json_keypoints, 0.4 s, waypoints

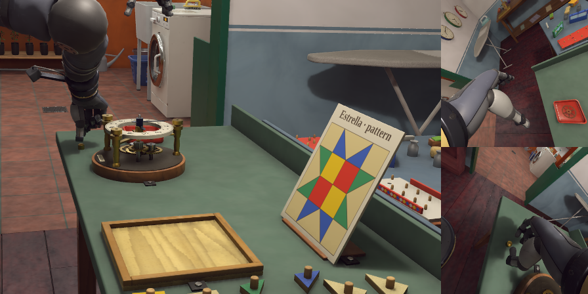R 407 -128 821, 1 0 -100, 53 85 0, 14, tips 17 26 106, 17 68 108, 7 43 74, -10 41 66, -22 39 59. L 631 -24 1109, 0 0 -100, -100 0 0, 96, tips 15 12 123, 21 -106 124, 4 -106 125, -13 -107 122, -28 -104 102. Base. Camera -137 -1465 1230, 55 79 -28, 83 -56 5
{"right": {"points": [406.3, -128.2, 941.5, 398.1, -142.9, 821.5, 416.1, -113.9, 821.5], "thumb": [17.0, 26.4, 106.1], "index": [17.1, 67.8, 107.6], "middle": [6.6, 43.1, 73.7], "ring": [-9.6, 40.5, 65.7], "little": [-21.5, 39.2, 59.3]}, "left": {"points": [630.8, -24.2, 1228.6, 572.7, -24.3, 1108.7, 688.7, -24.2, 1108.6], "thumb": [15.1, 12.0, 123.1], "index": [21.1, -105.7, 124.2], "middle": [4.0, -106.2, 125.3], "ring": [-12.5, -106.9, 121.5], "little": [-28.1, -104.4, 102.2]}, "base": [0.0, 0.0, 0.000]}

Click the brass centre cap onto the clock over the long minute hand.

{"right": {"points": [405.0, -127.8, 916.4, 396.8, -142.5, 796.4, 414.7, -113.5, 796.5], "thumb": [17.0, 26.5, 105.7], "index": [17.2, 67.3, 107.4], "middle": [6.6, 43.2, 73.4], "ring": [-9.6, 40.0, 65.0], "little": [-21.1, 39.3, 58.9]}, "left": {"points": [630.8, -24.4, 1228.6, 572.8, -24.5, 1108.6, 688.8, -24.4, 1108.5]}}
